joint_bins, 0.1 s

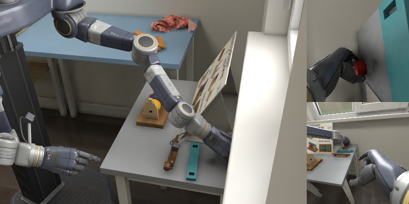R joints -5 2 36 119 59 -92 -8, 406 -161 134, 7 70 -71, 97 11 20, 53, tips 15 0 124, 15 93 125, 6 43 74, -10 41 66, -21 40 59. L joints 8 72 -104 36 28 -40 26, 761 176 21, 35 61 -71, -87 49 0, 38, tips 15 -9 124, 15 -80 125, 6 -44 74, -10 -40 66, -21 -39 60. Torso joints 480. Base. Camera 1034 -723 895, -45 69 -57, 86 51 -5

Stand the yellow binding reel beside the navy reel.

128 128 128 128 128 128 128 141 128 128 128 128 128 128 128 128 128 128 128 128 128 128 128 128 128 128 128 128 128 128 56 129 124 127 129 132 127 128 128 126 128 128 128 128 128 128 128 128 128 128
